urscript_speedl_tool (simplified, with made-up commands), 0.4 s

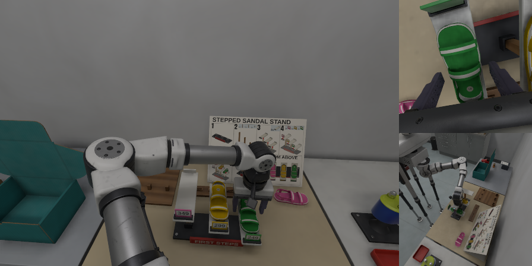R 161 558 385, 0 100 -1, -100 0 9, 76. Base. Camera 672, 0 56 83, 100 0 0

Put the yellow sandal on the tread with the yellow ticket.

speedl(in_tool([0.000, 0.001, 0.020, 0.00, 0.00, 0.00]), a=5)
rq_move(78)
set_base([0.000, 0.000, 0.000])
